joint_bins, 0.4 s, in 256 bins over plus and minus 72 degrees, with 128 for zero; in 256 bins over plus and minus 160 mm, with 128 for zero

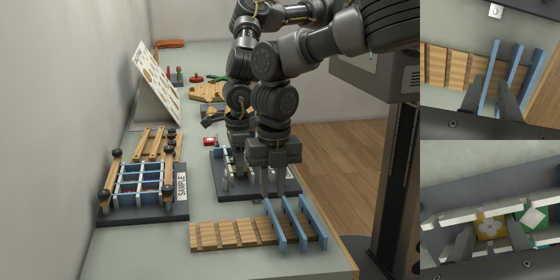R joints 95 -19 -118 67 -64 15 3, 506 95 795, 0 0 -100, -9 -100 0, 43. L joints 109 43 -125 111 -65 6 -119, 485 330 851, 0 0 -100, -100 7 0, 24. Torso joints 664. Base. Camera 735 1076 1304, -14 -91 -39, -98 17 -4

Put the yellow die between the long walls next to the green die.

128 128 128 128 128 128 128 198 128 128 128 128 128 128 128 55 128 128 128 128
